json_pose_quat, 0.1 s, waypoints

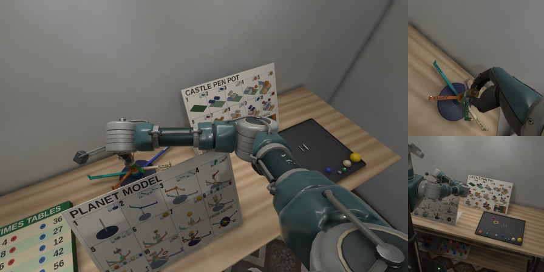R 573 55 146, 0 0 -100, 99 14 0, 17, tips 16 31 123, 24 62 125, 6 64 125, -10 43 56, -22 42 51. Base. Head -24 50. Camera 124 -32 702, 59 -26 -77, -41 -91 0
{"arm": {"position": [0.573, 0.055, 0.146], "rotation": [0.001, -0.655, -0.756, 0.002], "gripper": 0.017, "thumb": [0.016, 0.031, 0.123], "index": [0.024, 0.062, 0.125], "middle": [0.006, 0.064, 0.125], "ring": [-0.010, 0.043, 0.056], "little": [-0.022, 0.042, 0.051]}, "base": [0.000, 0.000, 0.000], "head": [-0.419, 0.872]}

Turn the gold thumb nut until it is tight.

{"arm": {"position": [0.574, 0.053, 0.145], "rotation": [-0.001, -0.655, -0.756, 0.005], "gripper": 0.003, "thumb": [0.016, 0.033, 0.123], "index": [0.024, 0.061, 0.125], "middle": [0.007, 0.062, 0.125], "ring": [-0.010, 0.044, 0.056], "little": [-0.021, 0.041, 0.051]}, "base": [0.000, 0.000, -0.001], "head": [-0.423, 0.872]}
